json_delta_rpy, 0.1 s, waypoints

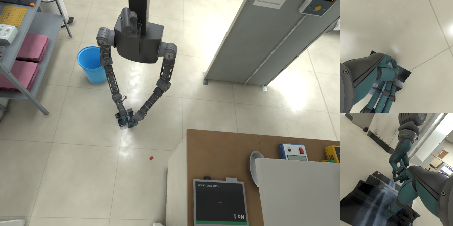R 357 -46 33, 28 20 -94, 77 53 35, 96, tips 16 -8 124, 21 103 125, 4 102 126, -12 104 122. L 435 -20 64, 16 -87 -47, 9 -46 88, 0, tips 33 -78 94, 29 -109 122, 6 -40 64, -10 -37 59. Base. Camera 1106 244 1910, -43 6 -90, -16 98 15

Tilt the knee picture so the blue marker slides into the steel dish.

{"right": {"position": {"x": 0.7, "y": 1.5, "z": -7.0}, "rotation": {"roll": -3.6, "pitch": 5.3, "yaw": -0.1}, "grip": 0.99, "thumb": {"thumb_x": -0.4, "thumb_y": 0.1, "thumb_z": 0.5}, "index": {"index_x": -0.1, "index_y": 0.0, "index_z": 0.1}, "middle": {"middle_x": 0.0, "middle_y": 0.2, "middle_z": 0.0}, "ring": {"ring_x": -0.1, "ring_y": -1.3, "ring_z": -0.2}}, "left": {"position": {"x": -2.9, "y": -1.4, "z": -1.3}, "rotation": {"roll": -0.4, "pitch": 0.4, "yaw": 0.0}, "thumb": {"thumb_x": -0.3, "thumb_y": -1.3, "thumb_z": -0.1}, "index": {"index_x": -0.9, "index_y": -5.3, "index_z": -2.1}, "middle": {"middle_x": 0.0, "middle_y": 0.3, "middle_z": 0.2}, "ring": {"ring_x": -0.1, "ring_y": 0.3, "ring_z": 1.4}}, "base": {"forward": -0.4, "left": 0.0, "turn_left": 0.0}}
